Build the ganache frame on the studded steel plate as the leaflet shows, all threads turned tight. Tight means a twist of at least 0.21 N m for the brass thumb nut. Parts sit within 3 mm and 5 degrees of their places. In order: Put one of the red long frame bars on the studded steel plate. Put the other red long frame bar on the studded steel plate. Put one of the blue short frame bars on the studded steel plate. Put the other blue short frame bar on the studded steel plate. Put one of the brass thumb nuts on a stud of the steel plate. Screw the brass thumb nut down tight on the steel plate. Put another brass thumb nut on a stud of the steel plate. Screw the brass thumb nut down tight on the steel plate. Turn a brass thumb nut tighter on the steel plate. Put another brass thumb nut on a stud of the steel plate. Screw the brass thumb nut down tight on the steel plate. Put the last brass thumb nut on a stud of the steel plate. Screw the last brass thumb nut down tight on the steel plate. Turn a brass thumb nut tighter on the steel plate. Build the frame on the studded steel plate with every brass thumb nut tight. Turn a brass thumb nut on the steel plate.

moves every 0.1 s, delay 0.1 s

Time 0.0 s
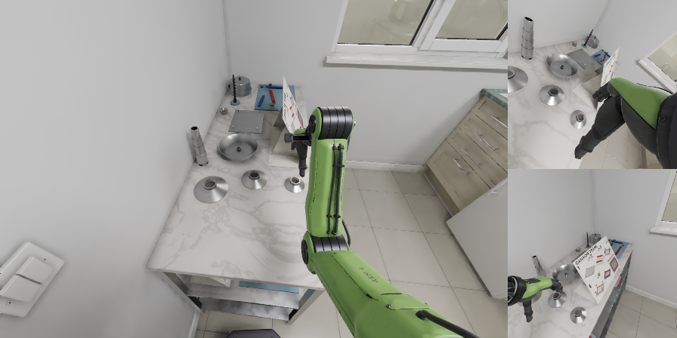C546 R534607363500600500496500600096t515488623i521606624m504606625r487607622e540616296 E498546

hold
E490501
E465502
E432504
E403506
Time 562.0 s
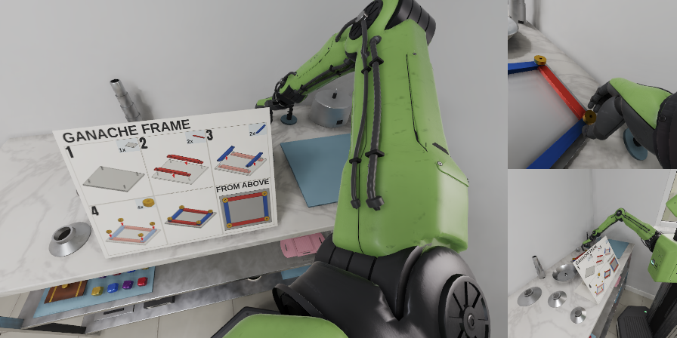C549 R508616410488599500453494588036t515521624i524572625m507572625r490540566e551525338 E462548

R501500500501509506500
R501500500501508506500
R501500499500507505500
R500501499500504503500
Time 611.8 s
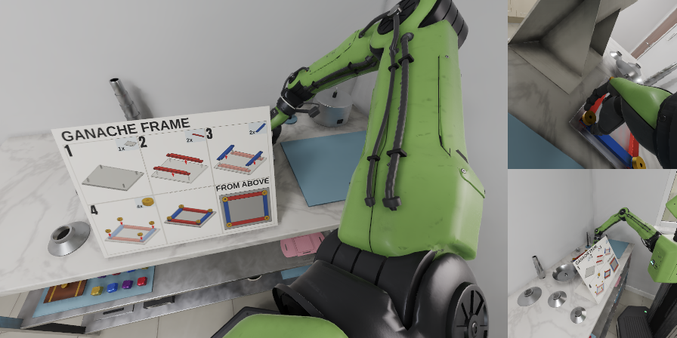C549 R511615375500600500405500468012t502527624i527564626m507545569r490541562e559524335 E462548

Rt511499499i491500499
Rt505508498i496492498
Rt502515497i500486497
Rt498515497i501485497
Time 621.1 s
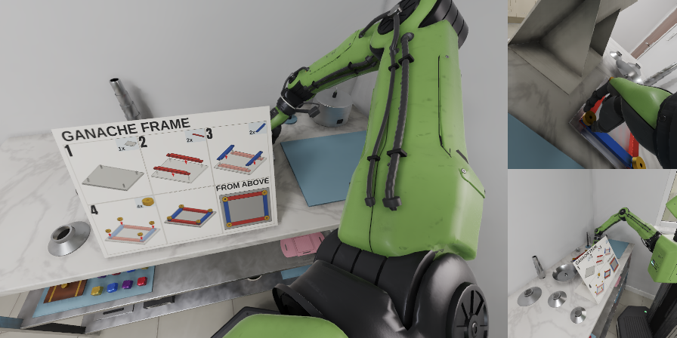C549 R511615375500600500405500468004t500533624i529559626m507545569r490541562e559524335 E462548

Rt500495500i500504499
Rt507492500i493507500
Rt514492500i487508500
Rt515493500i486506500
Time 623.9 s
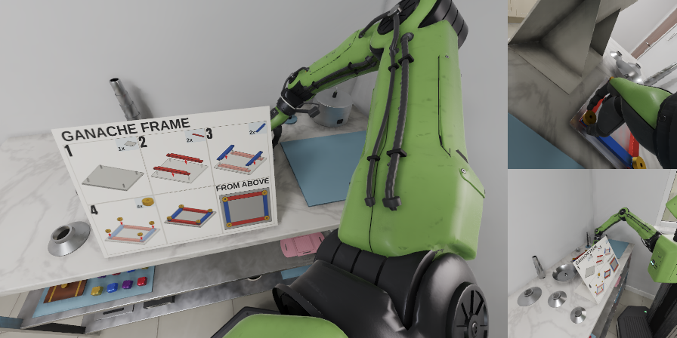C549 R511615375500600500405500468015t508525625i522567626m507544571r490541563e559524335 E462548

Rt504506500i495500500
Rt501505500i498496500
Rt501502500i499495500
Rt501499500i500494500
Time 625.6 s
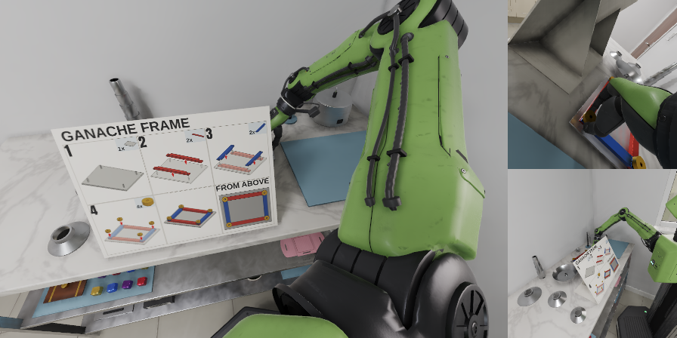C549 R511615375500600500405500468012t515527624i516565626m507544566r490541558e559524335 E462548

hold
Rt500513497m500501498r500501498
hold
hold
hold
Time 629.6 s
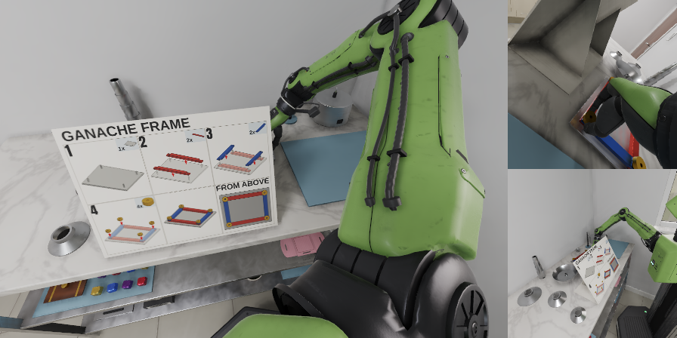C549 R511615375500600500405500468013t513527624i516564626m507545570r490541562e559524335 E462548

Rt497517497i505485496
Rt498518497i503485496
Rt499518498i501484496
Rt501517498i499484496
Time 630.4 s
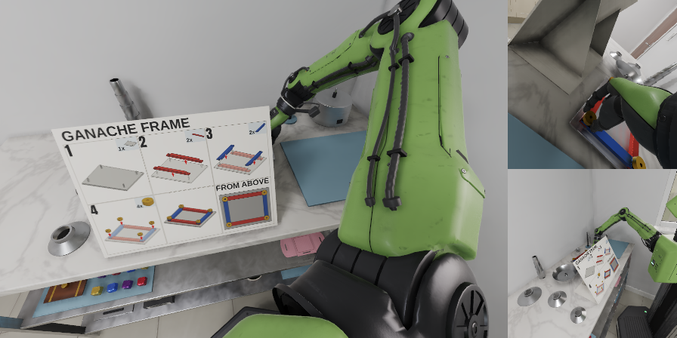C549 R511615375500600500405500468004t500533625i530558626m507545570r490541562e559524335 E462548

Rt504493500i497507500
Rt512491500i489509500
Rt516492500i484507500
Rt514496500i487503500
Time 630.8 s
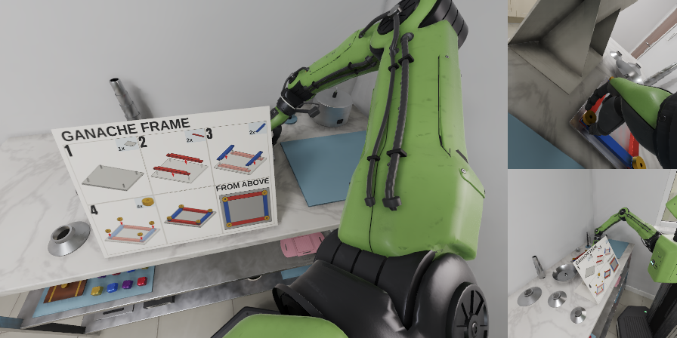C549 R511615375500600500405500468015t505526625i525567626m507545570r490541562e559524335 E462548

Rt508503499i494495499
Rt503512498i499488498
Rt501516497i502484497
Rt498514497i502486497
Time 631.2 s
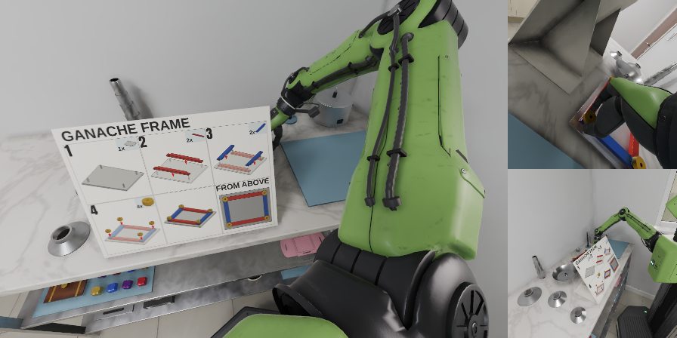C549 R511615375500600500405500468014t516526624i515565625m507545570r490541562e559524335 E462548

Rt497514497
Rt497514497i504486496
Rt497515497
Rt497516497i505485496
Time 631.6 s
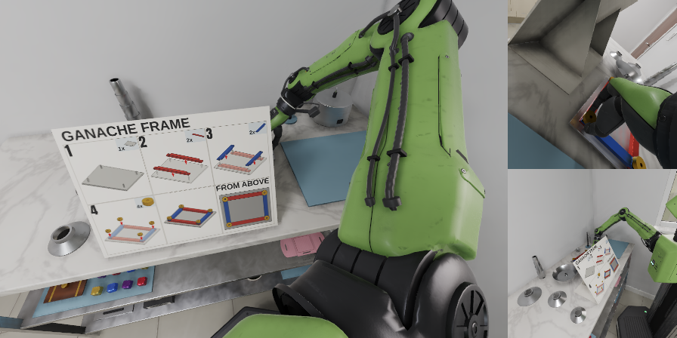C549 R511615375500600500405500468013t512527625i517564626m507545570r490541562e559524335 E462548

Rt497517497i504484495
Rt498518497
Rt501518498i501484496
Rt503517498i499485496
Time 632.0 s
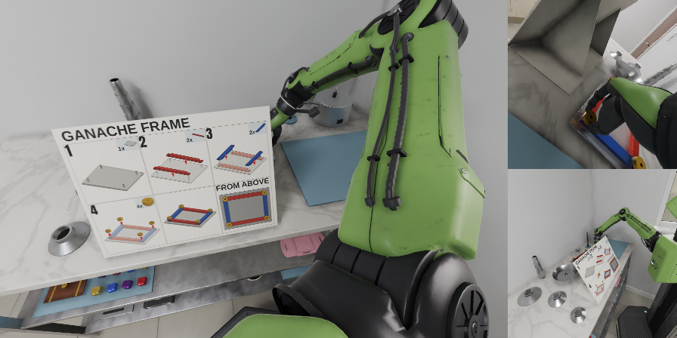C549 R511615375500600500405500468007t504531625i525561626m507545570r490541562e559524335 E462548

Rt496503500i504498500
Rt495499500i504501500
Rt496498500i504502500
Rt501495500i499505500
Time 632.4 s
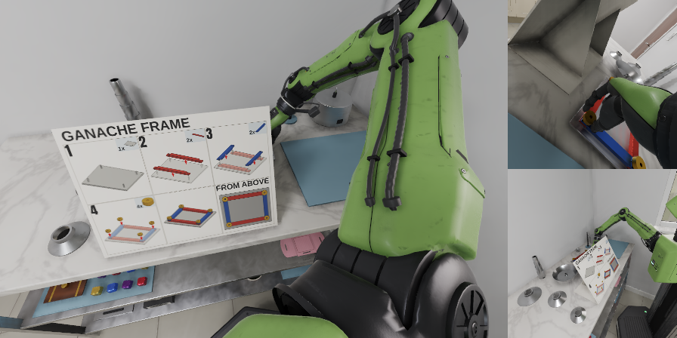C549 R511615375500600500405500468005t498532625i531559626m507545570r490541562e559524335 E462548

Rt509492500i492508500
Rt515491500i485508500
Rt516493500i485506500
Rt510500499i491499499
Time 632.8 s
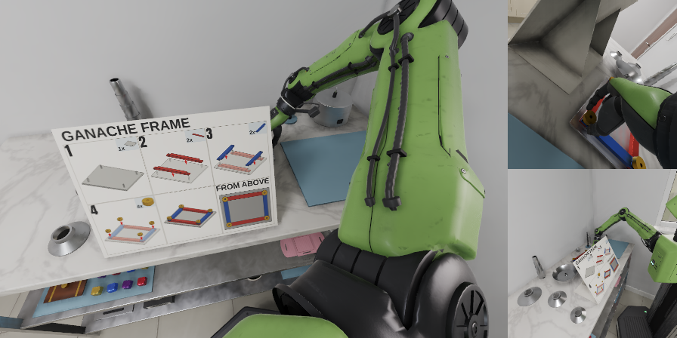C549 R511615375500600500405500468017t509525625i521568626m507545570r490541562e559524335 E462548

Rt505509498i497491498
Rt501515497i501485497
Rt498515497i502485497
Rt497514497
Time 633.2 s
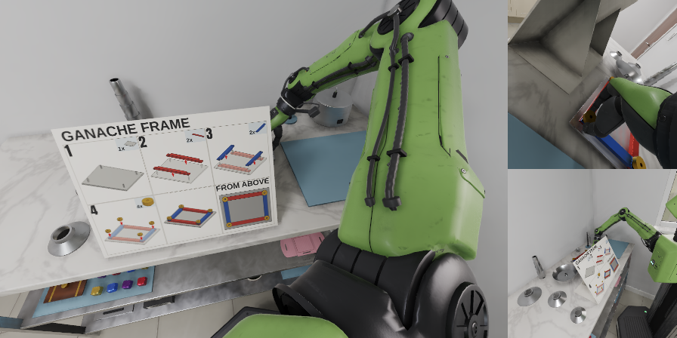C549 R511615375500600500405500468013t516527624i515565625m507545570r490541562e559524335 E462548

Rt497514497i503486496
Rt497515497i504486496
Rt497516497i505485496
Rt497517497i505485496
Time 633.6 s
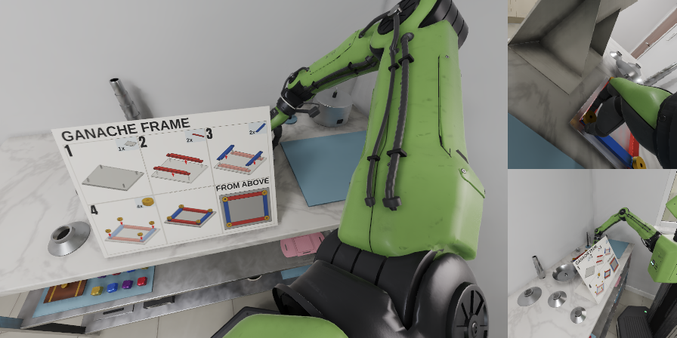C549 R511615375500600500405500468012t511527625i518564626m507545570r490541562e559524335 E462548

Rt498518497i504484496
Rt500518497i502484495
Rt502518498i500484496
Rt497503500i503497500
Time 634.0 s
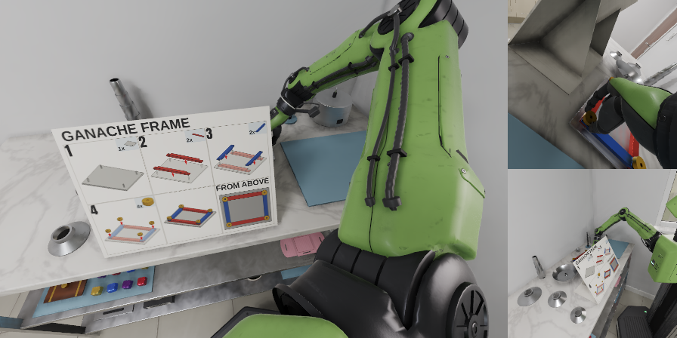C549 R511615375500600500405500468005t503532625i527560626m507545570r490541562e559524335 E462548

Rt496500500i504500500
Rt495498500i504502500
Rt498497500i501504500
Rt505493500i494507500
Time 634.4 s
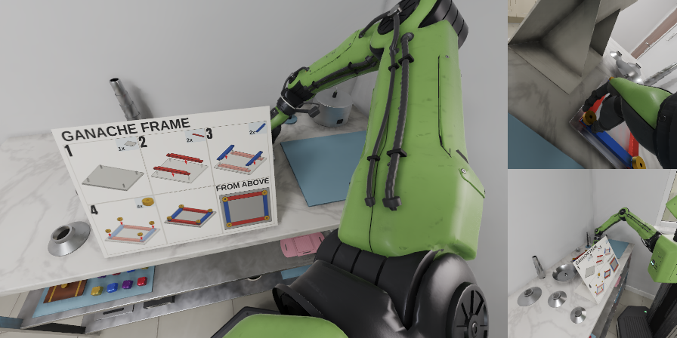C549 R511615375500600500405500468006t497532625i532559626m507545570r490541562e559524335 E462548

Rt513492500i487509500
Rt517492500i484507500
Rt513497499i488502499
Rt507505499i495494499
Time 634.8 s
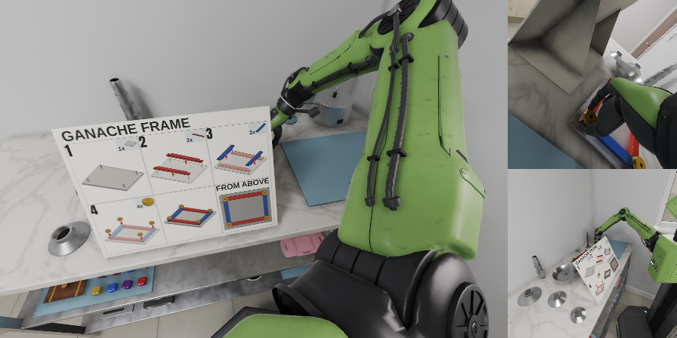C549 R511615375500600500405500468018t512524625i518569626m507545570r490541562e559524335 E462548

Rt503513497i501487497
Rt501516497i502484497
Rt498514497
Rt497514497i502486496
Rt497514497i504486496
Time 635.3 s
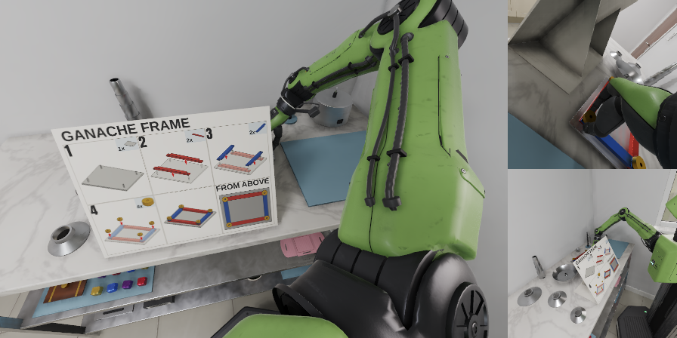C549 R511615375500600500405500468013t515527625i515564626m507545570r490541562e559524335 E462548

Rt497515497i505485496
Rt497517497i505485496
Rt498518497i505484495
Rt499518497
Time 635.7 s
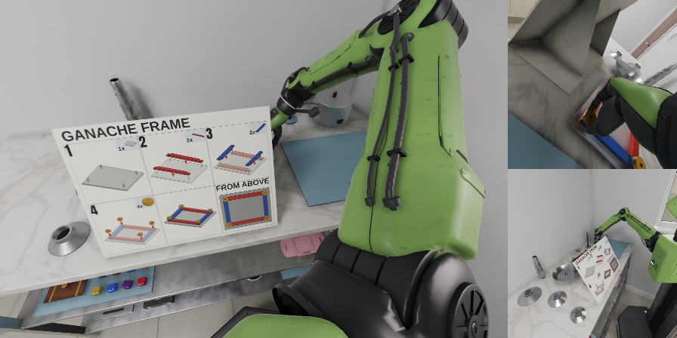C549 R511615375500600500405500468011t509528625i520563626m507545570r490541562e559524335 E462548

Rt501518498i501484496
hold
Rt496501500i503499500
Rt495498500i504502500
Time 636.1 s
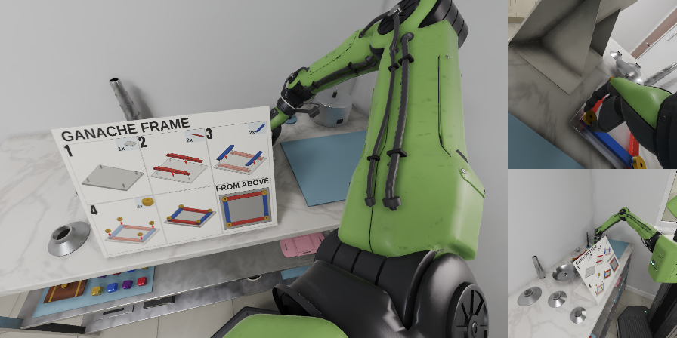C549 R511615375500600500405500468003t501534625i529558626m507545570r490541562e559524335 E462548

Rt496497500i503503500
Rt502494500i498506500
Rt510492500i490508500
Rt517492500i485508500
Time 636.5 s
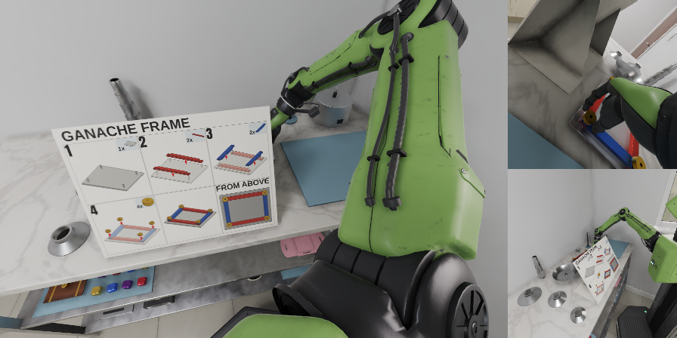C549 R511615375500600500405500468007t497531625i532561626m507545570r490541562e559524335 E462548

Rt515495500i486504500
Rt510502499i492497499
Rt504510498i498489498
Rt502515497i502484497
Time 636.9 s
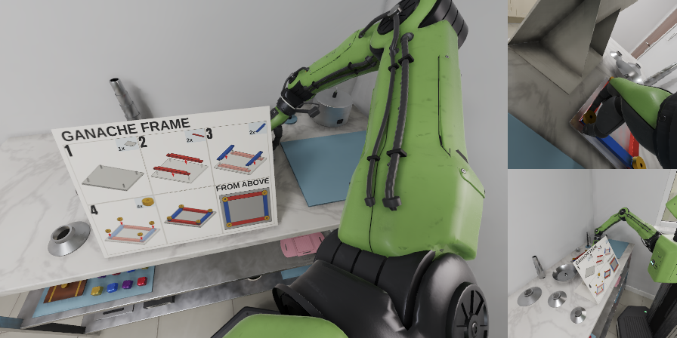C549 R511615375500600500405500468017t515524625i515568626m507545570r490541562e559524335 E462548

Rt498515497i502486497
Rt497514497i502486496
Rt497514497i503486496
Rt497515497i505486496
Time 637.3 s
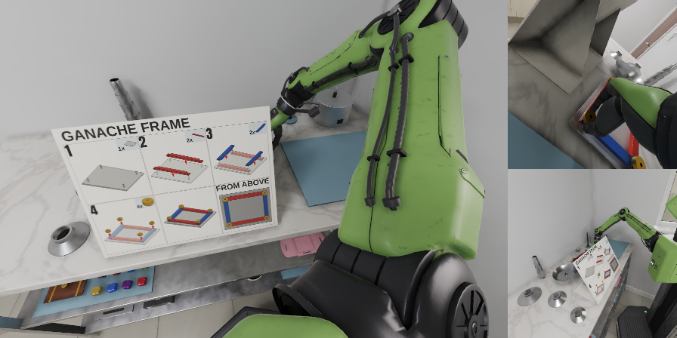C549 R511615375500600500405500468013t514527625i515564626m507545570r490541562e559524335 E462548

Rt497516497i505485496
Rt497517497i504485496
Rt499518497i503484495
Rt500518497i502484495
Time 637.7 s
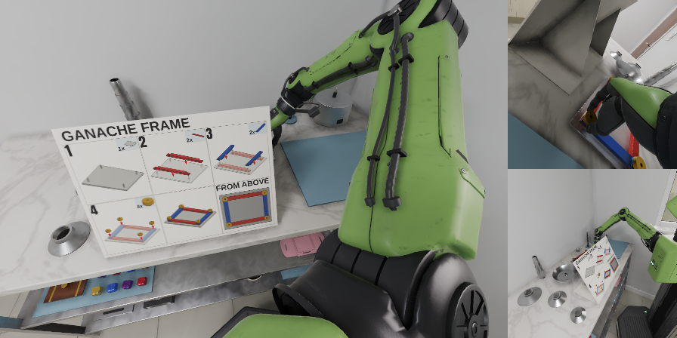C549 R511615375500600500405500468010t507528625i522563626m507545570r490541562e559524335 E462548

Rt502518498i500484496
Rt496503500i503497500
Rt496500500i504501500
Rt496498500i504502500
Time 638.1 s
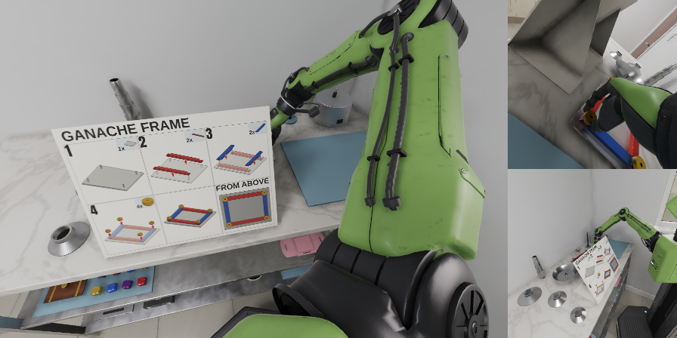C549 R511615375500600500405500468003t501533625i529558626m507545570r490541562e559524335 E462548

Rt499496500i500504500
Rt506492500i493507500
Rt514491500i486509500
Rt517493500i485507500
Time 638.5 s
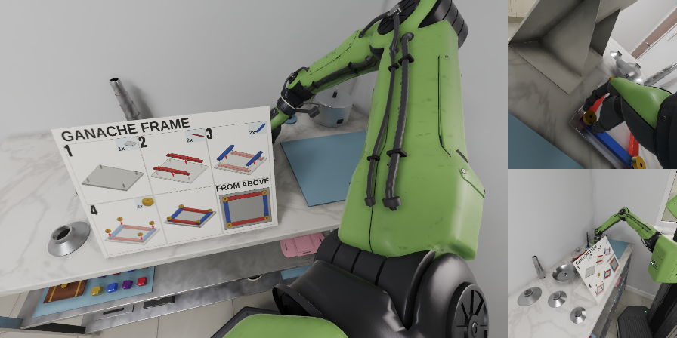C549 R511615375500600500405500468009t499530625i530563626m507545570r490541562e559524335 E462548

Rt512499499i489501499
Rt506507498i496492498
Rt502514497i501485497
Rt501515497i502485497
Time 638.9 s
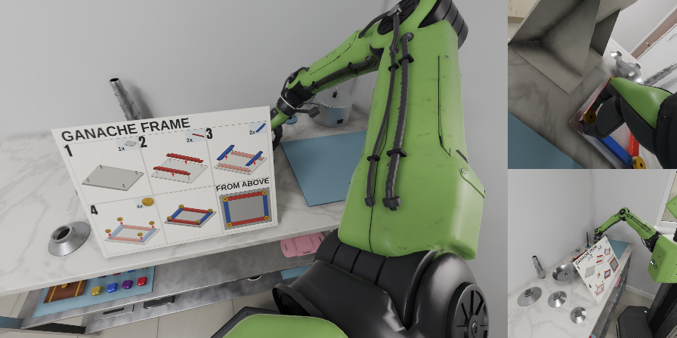C549 R511615375500600500405500468016t515525624i515567625m507545570r490541562e559524335 E462548

Rt498514497i502486497
Rt497514497i503486496
Rt496515497i504486496
Rt497516497i505485496
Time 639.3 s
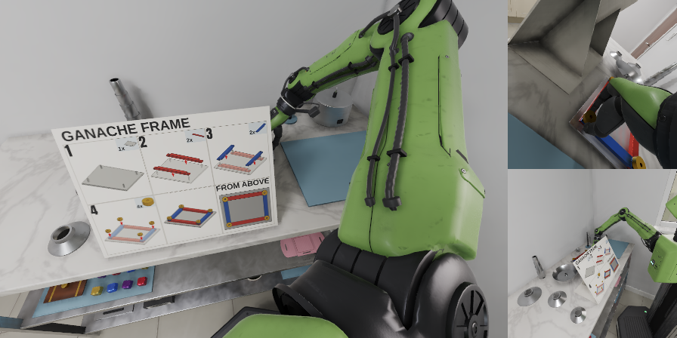C549 R511615375500600500405500468013t514527624i515564626m507545570r490541562e559524335 E462548

Rt498517497i505485496
Rt498518497i504484496
Rt500518498i502484496
Rt502518498i500484496
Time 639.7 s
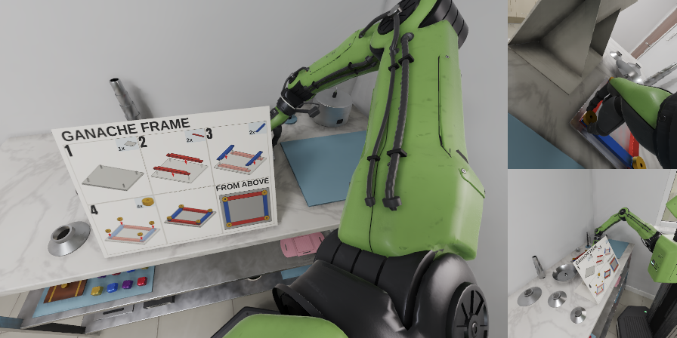C549 R511615375500600500405500468009t506529625i524562626m507545570r490541562e559524335 E462548

hold
Rt496501500i504499500
Rt495498500i505502500
Rt497496500i503504500
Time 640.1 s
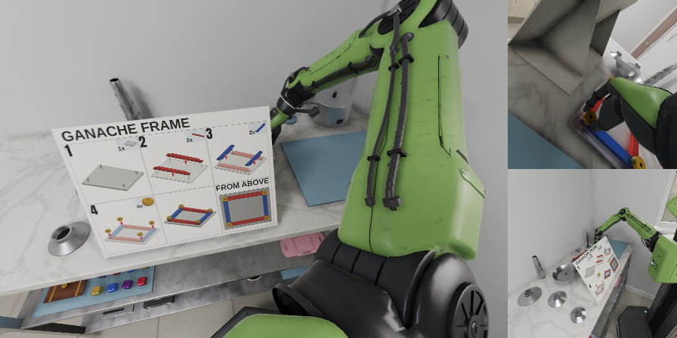C549 R511615375500600500405500468003t501534625i529558626m507545570r490541562e559524335 E462548

Rt503493500i496507500
Rt512491500i489509500
Rt517492500i484507500
Rt514496499i487503499
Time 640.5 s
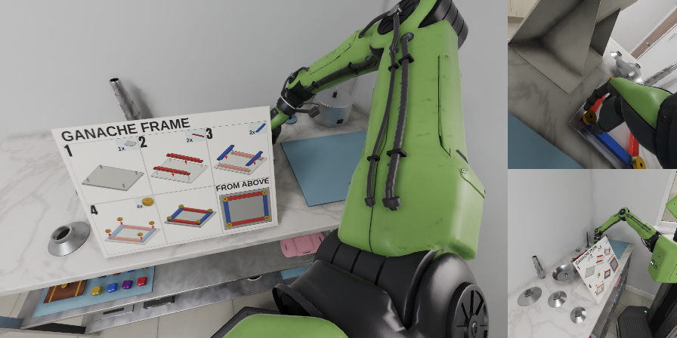C549 R511615375500600500405500468012t502527625i527565626m507545570r490541562e559524335 E462548

Rt508504499i493495499
Rt503512498i499488498
Rt502516497i502484497
Rt498514497
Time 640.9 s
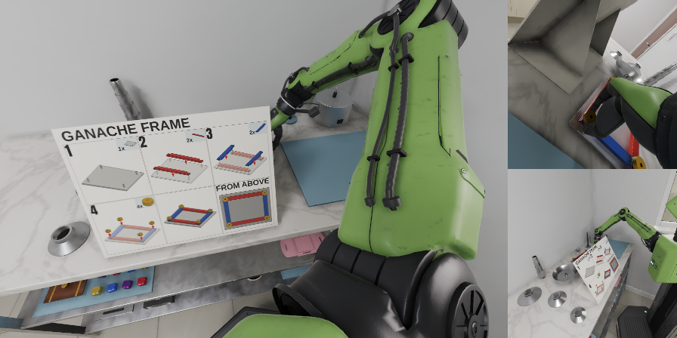C549 R511615375500600500405500468014t516526625i515565626m507545570r490541562e559524335 E462548

Rt497514497i503486496
Rt496514497
Rt497515497i505486496
Rt497516497i505485496
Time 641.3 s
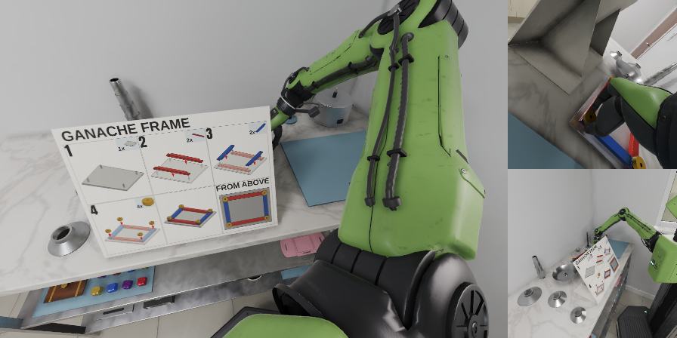C549 R511615375500600500405500468013t513527625i516564626m507545570r490541562e559524335 E462548

Rt498518497i505485496
Rt499518497i502484495
Rt501518498i500484496
hold
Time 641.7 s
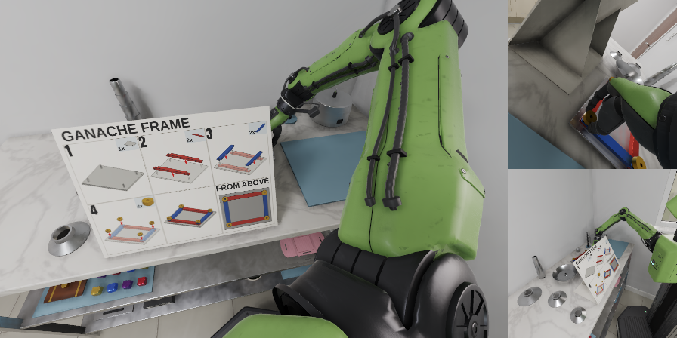C549 R511615375500600500405500468008t505530625i525561626m507545570r490541562e559524335 E462548

Rt496502500i503498500
Rt495499500i505501500
Ri505502499
Rt501495500i500505500
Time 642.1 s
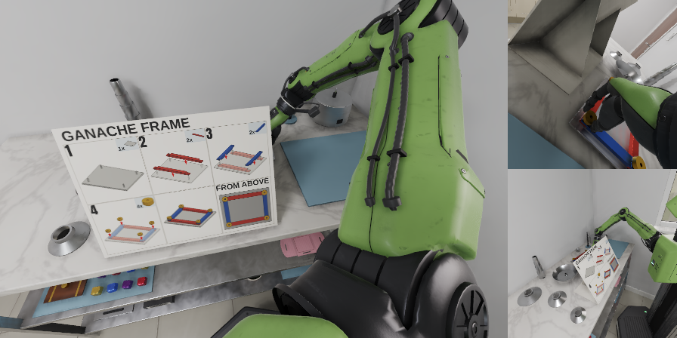C549 R511615375500600500405500468005t499532625i530559626m507545570r490541562e559524335 E462548

Rt509492500i492508500
Rt515491500i485508500
Rt516493500i485505500
Rt510500499i490499499
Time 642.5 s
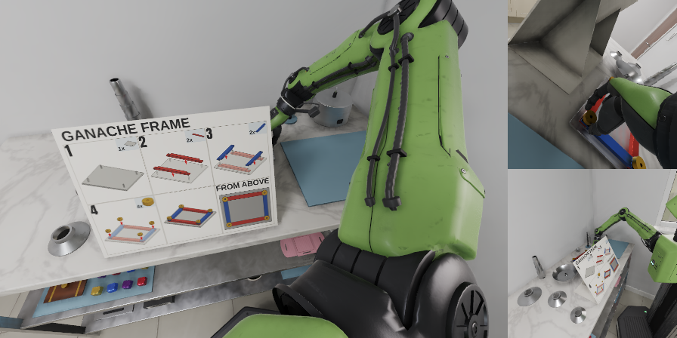C549 R511615375500600500405500468015t506526625i525567626m507545570r490541562e559524335 E462548

Rt505509498i497491498
Rt502515497i501485497
Rt498515497i502485497
hold
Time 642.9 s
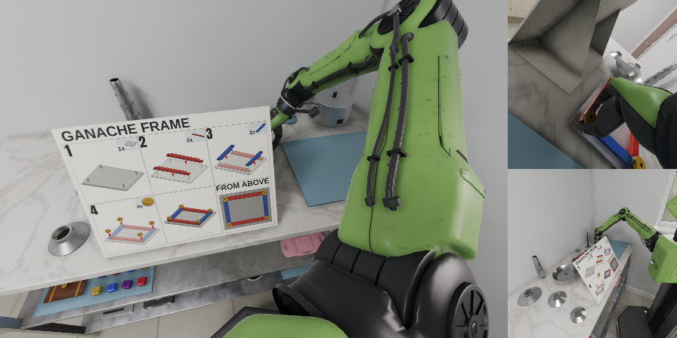C549 R511615375500600500405500468014t516526624i515565625m507545570r490541562e559524335 E462548

Rt497514497i503486496
Rt497515497i504486496
Rt496516497i505485496
Rt497517497i505485496
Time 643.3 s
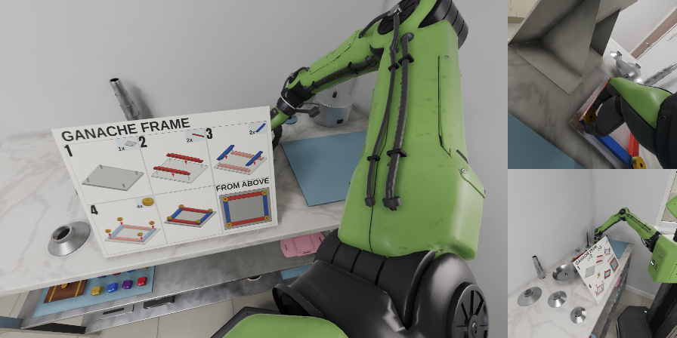C549 R511615375500600500405500468012t512527625i517564626m507545570r490541562e559524335 E462548

Rt498518497i504484495
Rt500518497i502484495
Rt502518498i500484496
Rt497503500i504497500
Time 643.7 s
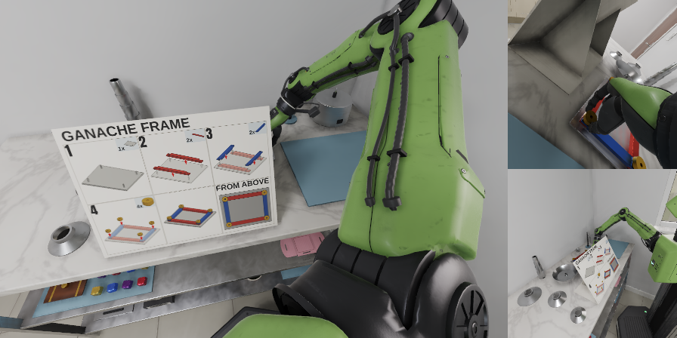C549 R511615375500600500405500468007t503531625i526561626m507545570r490541562e559524335 E462548

Rt496500500i504500500
Rt495498500i504502500
Rt498497500i501503500
Rt505493500i495507500
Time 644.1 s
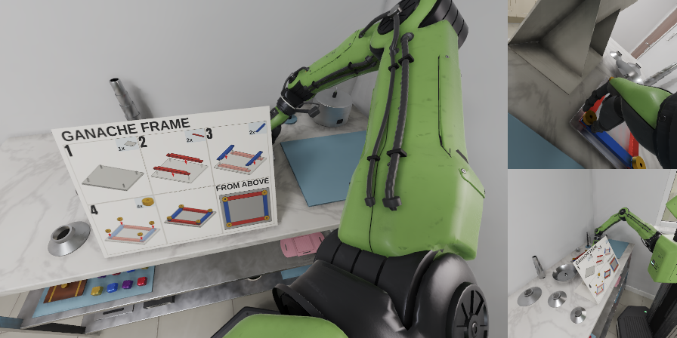C549 R511615375500600500405500468005t498532625i531560626m507545570r490541562e559524335 E462548

Rt514492500i488508500
Rt517493500i484507500
Rt513497499i488502499
Rt507505499i495494499
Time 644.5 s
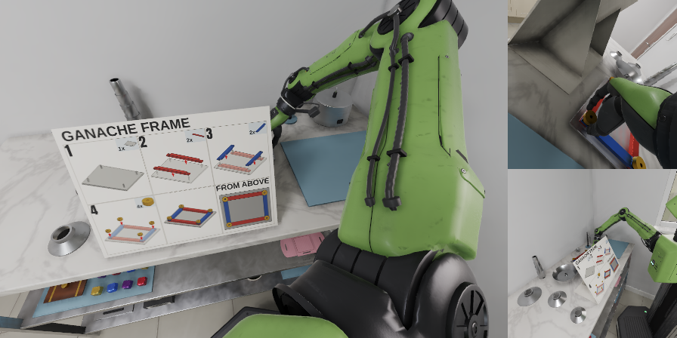C549 R511615375500600500405500468017t509525625i521568626m507545570r490541562e559524335 E462548

Rt502513497i500487497
Rt501516497i502484497
Rt498514497
Rt498514497i503486496
Rt497514497i504486496
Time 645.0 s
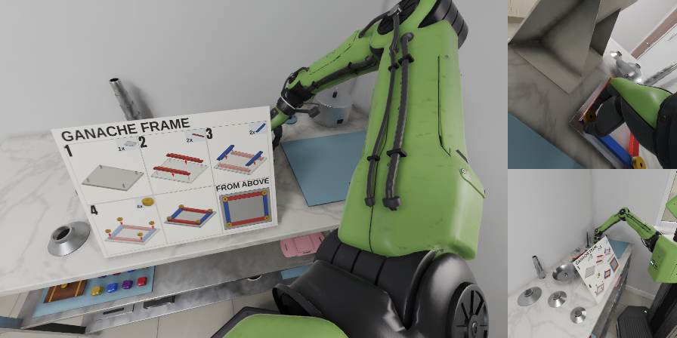C549 R511615375500600500405500468013t515527625i515564626m507545570r490541562e559524335 E462548

Rt497515497i505485496
Rt496517497i504485496
Rt497518497i504484495
Rt498518497i502484495
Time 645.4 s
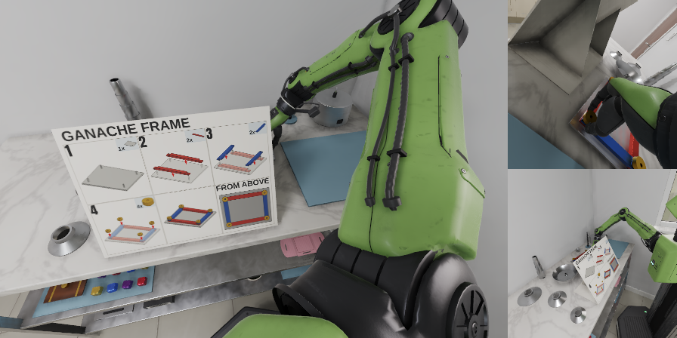C549 R511615375500600500405500468012t510528625i521563626m507545570r490541562e559524335 E462548

Rt501518498i501483496
Ri498484496
Rt497501500i503498500
Rt496498500i504502500
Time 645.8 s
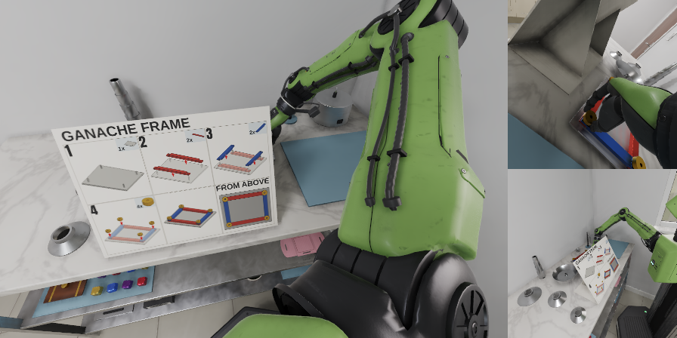C549 R511615375500600500405500468003t501534625i529558626m507545570r490541562e559524335 E462548

Rt497497500i503503500
Rt502494500i498506500
Rt510492500i490508500
Rt516491500i485508500
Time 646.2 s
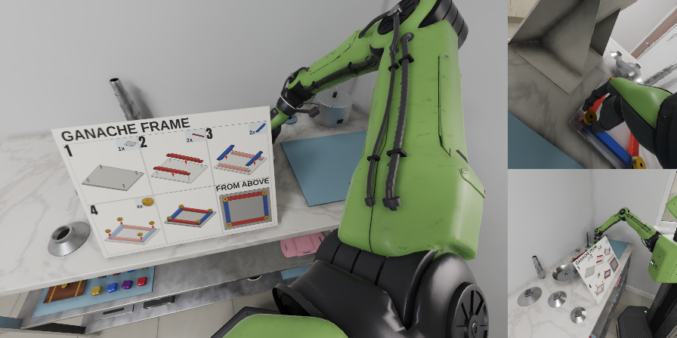C549 R511615375500600500405500468007t498531625i532561626m507545570r490541562e559524335 E462548

Rt515495500i486504500
Rt509502499i492497499
Rt504510498i498489498
Rt502515497i502485497
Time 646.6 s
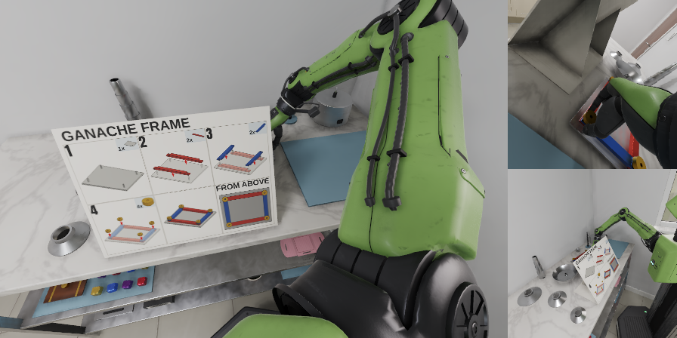C549 R511615375500600500405500468017t515524625i515568626m507545570r490541562e559524335 E462548

Rt498514497i502485496
Rt498514497
Rt497514497i503486496
Rt497515497i505486496
Rt496516497i505485496
